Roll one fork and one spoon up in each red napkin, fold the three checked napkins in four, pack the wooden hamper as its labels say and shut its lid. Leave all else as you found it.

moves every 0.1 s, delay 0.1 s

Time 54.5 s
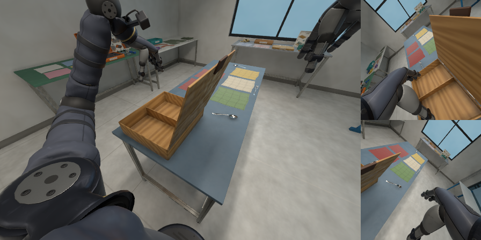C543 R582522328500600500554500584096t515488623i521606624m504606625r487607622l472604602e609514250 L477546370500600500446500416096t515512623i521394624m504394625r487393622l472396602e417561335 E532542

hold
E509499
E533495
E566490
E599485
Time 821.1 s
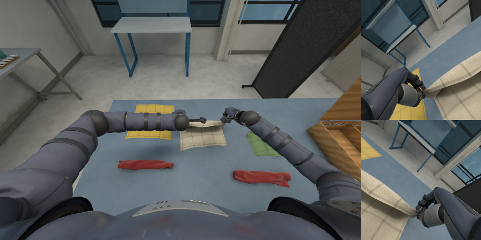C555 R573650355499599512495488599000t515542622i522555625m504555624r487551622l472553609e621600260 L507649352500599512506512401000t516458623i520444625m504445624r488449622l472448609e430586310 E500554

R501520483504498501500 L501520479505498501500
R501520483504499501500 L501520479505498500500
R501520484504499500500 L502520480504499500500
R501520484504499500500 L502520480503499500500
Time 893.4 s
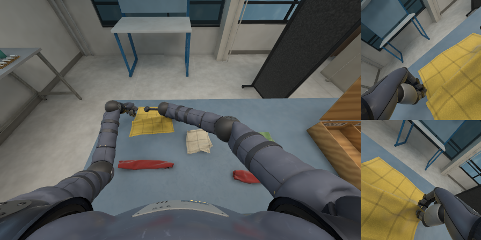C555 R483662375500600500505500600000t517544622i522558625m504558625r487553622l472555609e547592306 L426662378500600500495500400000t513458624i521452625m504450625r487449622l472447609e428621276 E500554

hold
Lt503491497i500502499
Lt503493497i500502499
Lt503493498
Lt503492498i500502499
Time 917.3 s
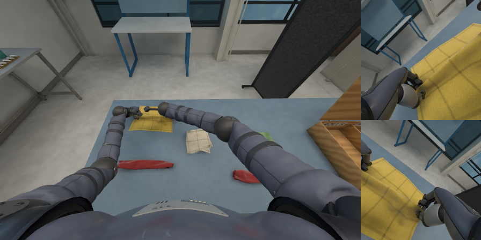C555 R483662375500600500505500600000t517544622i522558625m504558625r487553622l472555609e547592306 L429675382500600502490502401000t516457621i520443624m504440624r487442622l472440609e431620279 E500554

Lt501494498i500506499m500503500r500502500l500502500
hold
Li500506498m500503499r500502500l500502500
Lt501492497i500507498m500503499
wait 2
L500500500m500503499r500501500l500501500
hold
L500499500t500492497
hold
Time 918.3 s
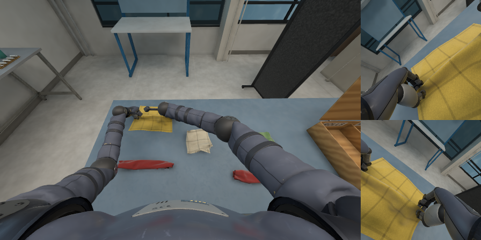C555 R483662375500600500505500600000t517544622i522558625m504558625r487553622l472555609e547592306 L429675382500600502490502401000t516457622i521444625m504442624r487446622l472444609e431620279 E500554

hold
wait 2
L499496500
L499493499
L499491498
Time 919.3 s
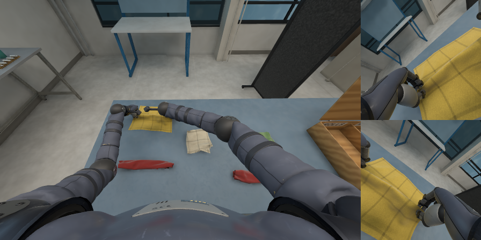C555 R483662375500600500505500600000t517544622i522558625m504558625r487553622l472555609e547592306 L428670381500600502490502401000t516457621i521444625m504443624r487447622l472444609e431620278 E500554

L499489499499500500500
L499490498
L500491499499499500500
hold
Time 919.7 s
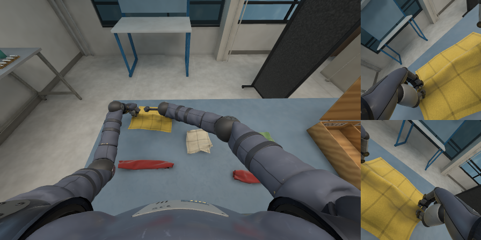C555 R483662375500600500505500600000t517544622i522558625m504558625r487553622l472555609e547592306 L428665381500600500491500400000t516457621i521444625m504443624r487447622l472444609e429620278 E500554

hold
hold
hold
L500501499t500495499i499506498r500499500
L500504500500501500500t500503501i500501500m500498501r500495500l500496500
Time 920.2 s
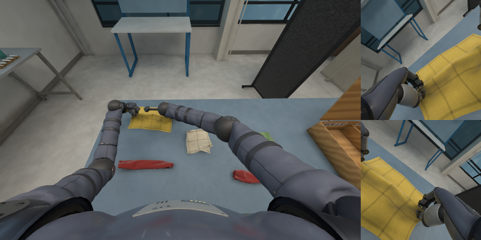C555 R483662375500600500505500600000t517544622i522558625m504558625r487553622l472555609e547592306 L428664380500600500492500400000t516457621i521444625m504443624r487447622l472444609e429620278 E500554

L501510501501502500500t499513502i500493500m500492501r500488500l500491500
L501514502502503500500t499512502i500494500m500494501r500491500l501493500
L501517501t499515502i500489501m500491501r500490500l501491500
L500518500501501500500t500506501i500495500m500497500r500496500
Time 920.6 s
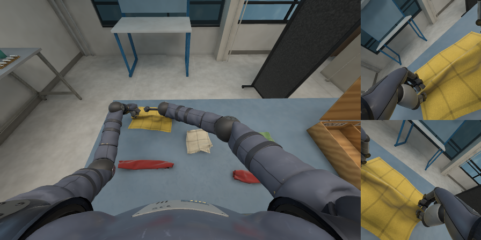C555 R483662375500600500505500600000t517544622i522558625m504558625r487553622l472555609e547592306 L428668381500600501489501401013t515466623i521439625m504438625r487438622l472437609e429620278 E500554

L500516500t500507500i500494500m500494500r500494500l500492500
L500514500t500503500i500498500m500497500r500497500l499496500
L500508500t500505500i500495500m500495500r500495500l499495500
hold
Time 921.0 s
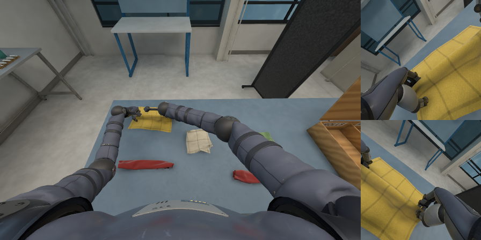C555 R483662375500600500505500600000t517544622i522558625m504558625r487553622l472555609e547592306 L428675381500600502488502401029t515475624i521431625m504431625r487431622l473429609e430620278 E500554

L500503499499500500500t501509500i500493500m500493500r500493500l500493500
Li500497500m500496500r500497500l500496500
L500502499t501516500i500491500m500491500r500491500l501491500
L500502499t500511500i500496500m500495500r500497500l500497500
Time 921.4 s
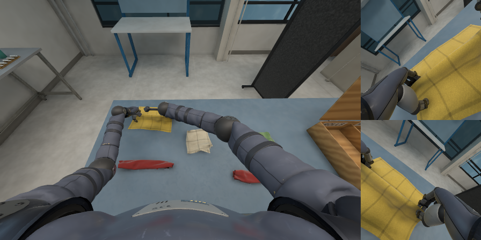C555 R483662375500600500505500600000t517544622i522558625m504558625r487553622l472555609e547592306 L428675381500600501488501401040t515480624i521425625m504425625r487425622l472422609e430620279 E500554

R500500500 Lt500517500i500489500m500487500r500490500l500491500
Lt500509500i500496500m500492500r500496500l500497500
Lt501515499i500488500m500485500r500489500l501493499
Lt501509499i500494500r500494500l500495499
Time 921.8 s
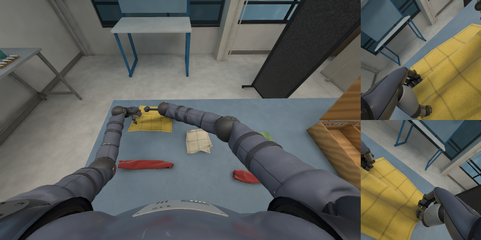C555 R483662375500600500505500600000t517544622i522558625m504558625r487553622l472555609e547592307 L428675381500600501488501401067t515497624i521416625m504414625r487416622l472413610e430620279 E500554

Lt500513498i500488500m500484499r500489500l500490496
L500502500499500500500t499501501i500493500m500488499l500493497
L500501500t499497501i500496500m500491499
Lt500499502i500495500m500492500r500494500l500496498
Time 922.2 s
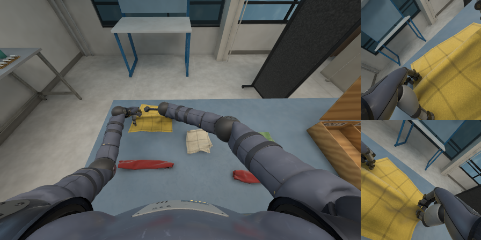C555 R483662375500600500505500600000t517544622i522558625m504558625r487553622l472555609e547592307 L428675381500600501488501401093t515509623i521403626m504398624r487404622l472404606e430620279 E500554

Li500494500m500500501l500496498
Lm500505501l500497499
Lt500498500i500501500m500503501r500501499l500500501
Lt500491502i500506501m500503501r500503499l500502501
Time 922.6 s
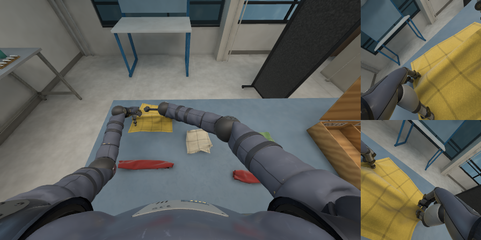C555 R483662375500600500505500600000t517544622i522558625m504558625r487553622l472555609e547592306 L428675381500600501488500401096t515508624i521397625m504394625r487399622l472399604e430619279 E500554

Lt500483503i500509502m500504501l500503501
Lt501482503i500506501m500505501r500502500
Lt501492501i500500499m500502500r500499501l499497499
Lt501507499i500490498m500497500r500495501l499493497
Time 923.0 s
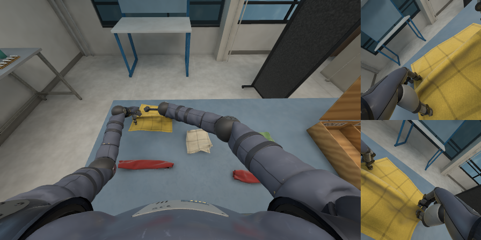C555 R483662375500600500505500600000t517544622i522558625m504558625r487553622l472555609e547592307 L428674382500600501488501401077t515497627i521410628m504399626r487402621l473405607e430619279 E500554

Lt500517496i500484496m500494499r500492500
Lt500517496i500485496l500494497
Lt500513496
Lt500506498i500498499
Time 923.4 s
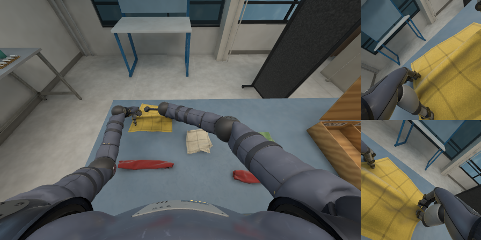C555 R483662375500600500505500600000t517544622i522558625m504558625r487553622l472555609e547592306 L428675381500600500488500401096t515509624i521396625m504395625r487394622l472398604e430619279 E500554

Lt500501500m500499501
Lt500498501
hold
hold
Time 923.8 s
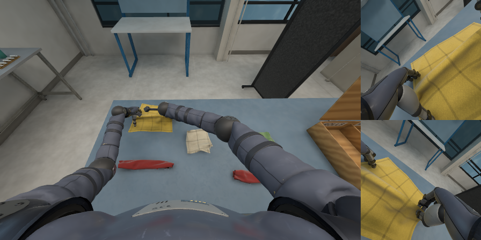C555 R483662375500600500505500600000t517544622i522558625m504558625r487553622l472555609e547592307 L428675381500600501488501401096t515514622i521394624m504393625r487394622l472396603e430620279 E500554

Lm500501500
hold
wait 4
L500495500m500501501
L500489500t500496501i500508501m500505500r500504500l500503502
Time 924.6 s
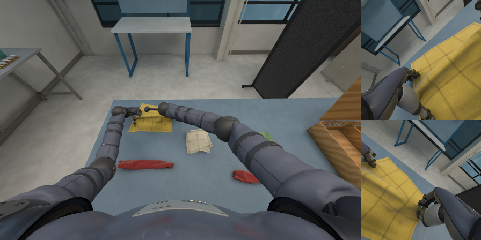C555 R483662375500600500505500600000t517544622i522558625m504558625r487553622l472555609e547592306 L428675381500600501488501401096t515512623i521394624m504393625r487394622l472396603e430620279 E500554

L500485500t500489501i500517501m500512500r500512500l500509505
L500485500t500487501i500515501m500511500r500512500
L500490500t500487500i500506500m500512500r500512500l500509504
Lt500496501i500503501m500501500
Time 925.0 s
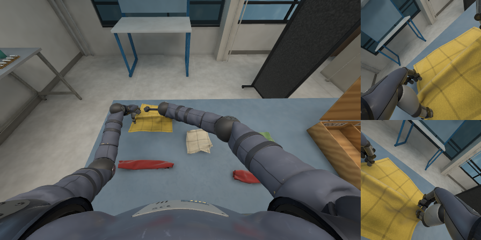C555 R483662375500600500505500600000t517544622i522558625m504558625r487553622l472555609e547592306 L428669381500600501488501401077t515500624i521411625m504405625r487406622l472405607e429620278 E500554

Lt501489500i500508500m500504499
L500500500t500499500i501500500m500501500
Lt500492500i500502500m500503500
Lt500505500i500495500r500499500l500499500
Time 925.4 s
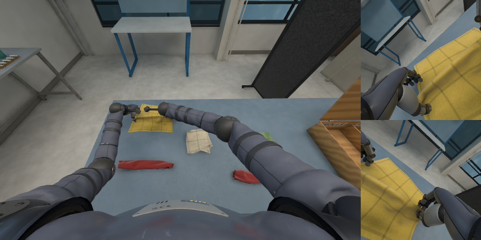C555 R483662375500600500505500600000t517544622i522558625m504558625r487553622l472555609e547592306 L428669381500600500488500401066t515492625i521414626m504410625r487411622l472409609e429620278 E500554

L501500503
L501500507t500506499i500496499m500499500r500497500l500498499
L502500509i500498500
L502501509l500498499
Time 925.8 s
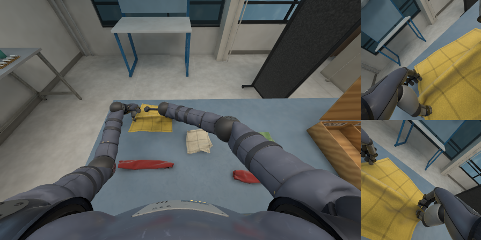C555 R483662375500600500505500600000t517544622i522558625m504558625r487553622l472555609e547592306 L428669383500600501488500401071t515496624i521410625m504410625r487409622l472410609e430619280 E500554

L502502508t500501500
L501503507t500497500i500503500m500503500r500504500l499500500
L501505506t500494500i500502500m500501500l500499500
L501507504t500496500i500502500m500503500r500502500l500501500
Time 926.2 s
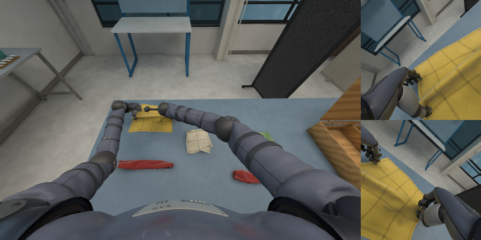C555 R483662375500600500505500600000t517544622i522558625m504558625r487553622l472555609e547592306 L429670387500600500488500401070t515495624i521411626m504411625r487411622l473412610e431617283 E500554

L501510502i500500499m500501500r500504500l500501500
L500510502t500495500i500503500m500502500e496498502
L500508501t500498500m500503500e493498501
L499506500t500496500i500503500m500502500r500504500l500504500e494498500
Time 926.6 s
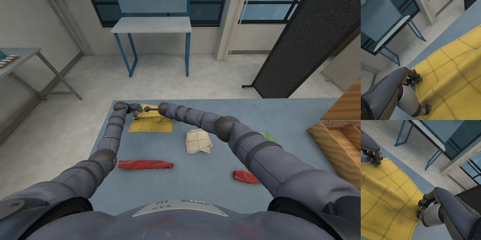C555 R483662375500600500505500600000t517544622i522558625m504558625r487553622l472555609e547592306 L429674388500600500488500401062t515490624i521413625m504413625r487415622l473413610e431615285 E500554

Lt500501500i500502500m500502500r501500500l500500499
Lr500499500
Lr500498500l500497500
Lm500501500
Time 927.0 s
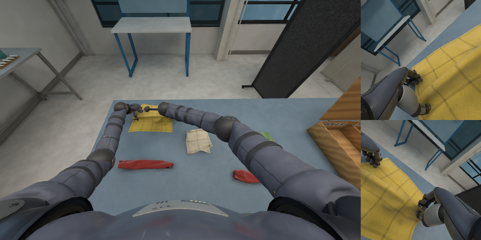C555 R483662375500600500505500600000t517544622i522558625m504558625r487553622l472555609e547592307 L429675388500600501488501401060t515490624i521416625m504415625r488415622l473413609e429615286 E500554

Lt500498500i500503500m500504500r500503500l500503500
L500502499500500500500t500494500m500501500r500506500l500507500
Lt501486499i500506500m500503500
Lt501481498i500509499m500504499r500504500l500504500
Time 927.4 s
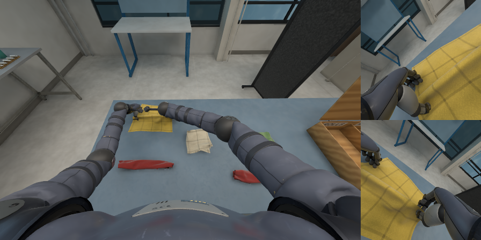C555 R483662375500600500505500600000t517544622i522558625m504558625r487553622l472555609e547592307 L429675388500600501488501401055t515488624i521418625m504417625r487419622l473418609e429615286 E500554

Lt501484498i500509499m500506499r500504500l500503500
Lt500490498i500508499m500506499r500506500l500505500
Lt500495499m500506500r500507500l500506500
Lt500500501r500506500l500506500
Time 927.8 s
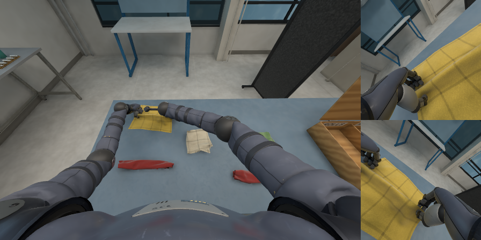C555 R483662375500600500505500600000t517544622i522558625m504558625r487553622l472555609e547592306 L429675388500600501488501401028t516469622i521428624m504424624r487425622l473423609e429615285 E500554

Lt500500501i500503501m500503501r500504500l500505500
L500501500500500500500t500497500i500504500m500503500r500503500l500504500
Lt500495499i500505500m500504500r500503500l500503500
L500502499500500500500t500492498i500506499m500505500r500504500l500503500
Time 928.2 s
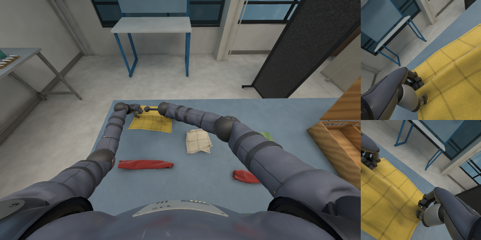C555 R483662375500600500505500600000t517544622i522558625m504558625r487553622l472555609e547592307 L429675388500600501488501401024t516468623i521431625m504428625r487431622l472429609e429615285 E500554

Lt500493498i500505499m500504500l500503500
Lt500493498i500505499m500504499r500503500l500503500
L500501500500500500500t500495499i500505499m500504500r500503500l500503500
hold
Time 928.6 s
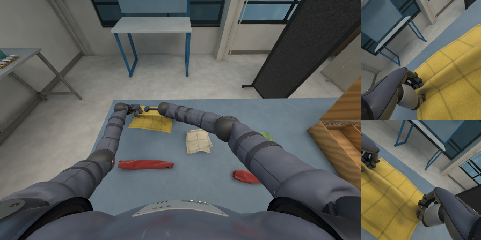C555 R483662375500600500505500600000t517544622i522558625m504558625r487553622l472555609e547592307 L429675388500600502488502401009t516460621i521437624m504434624r488435622l472433609e429615285 E500554

Lt501495499i500505499r500503500l500503500
L500501500501500500500t501495499m500502500l500503500
Li500504500m500502500r500502500
Lt500496499m500503500r500502500l500502500
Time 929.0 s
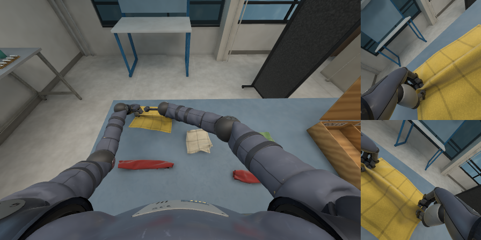C555 R483662375500600500505500600000t517544622i522558625m504558625r487553622l472555609e547592306 L429675388500600503488503401003t517457620i521441623m504437624r488439622l472437609e429615285 E500554

Lt500496499i500504499m500503500r500502500l500502500
Lt500495499i500504499r500503500l500502500
Li500505499m500502500l500502500
Lm500502500r500502500l500502500
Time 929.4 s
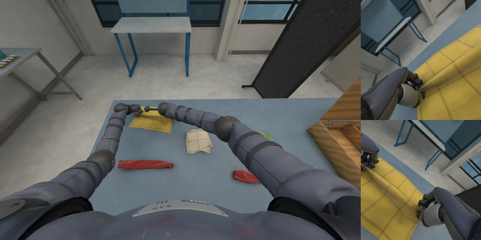C555 R483662375500600500505500600000t517544622i522558625m504558625r487553622l472555609e547592306 L429675388500600503488503401000t517456621i521442624m504440624r488441622l472439609e429615285 E500554

Lt500494498i500506499m500503500r500502500
Ll500502500
Lt500493497i499507498r500502500
Lt500492497m500503499l501502500
hold
L499501499r500501500
Li500507498l500501500
hold
